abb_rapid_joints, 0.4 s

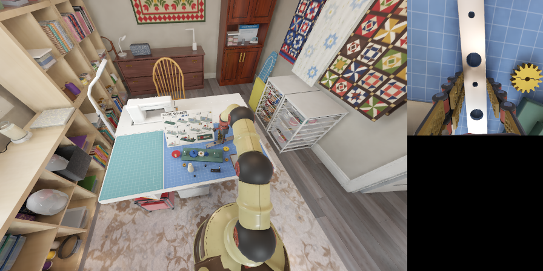R joints 15 50 27 60 0 43 69, 722 -189 32, 0 0 -100, -100 -10 0, 37. Torso joints 255. Camera 56 167 988, 61 -18 -77, -28 -96 0
MoveAbsJ [15.3,49.7,27.4,59.5,0.0,43.2,69.1], vmax, fine, tool0;
g_MoveTo 37.4;
Set_torso [254.9];

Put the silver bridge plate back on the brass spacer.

MoveAbsJ [13.5,41.8,28.6,65.4,0.1,43.6,74.1], vmax, fine, tool0;
g_MoveTo 27.4;
